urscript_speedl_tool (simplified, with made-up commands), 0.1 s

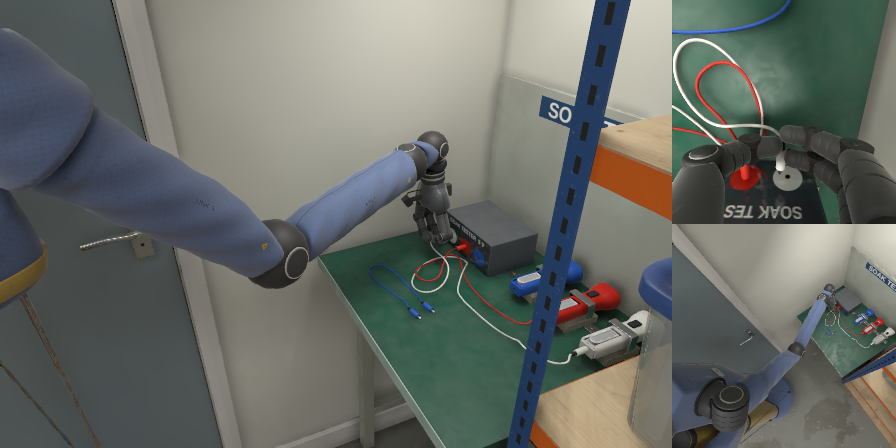R 227 704 1114, 8 100 3, -32 0 95, 0, tips 0 -13 159, 15 4 161, -15 12 161. Base. Camera 748, -2 50 87, 100 5 0

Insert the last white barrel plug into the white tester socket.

speedl(in_tool([-0.023, 0.018, 0.052, 0.01, 0.10, -0.11]), a=5)
rq_move(255)
set_thumb([0.000, 0.000, 0.000])
set_index([0.000, 0.000, 0.000])
set_middle([0.000, 0.000, 0.000])
set_base([0.000, 0.000, 0.00])
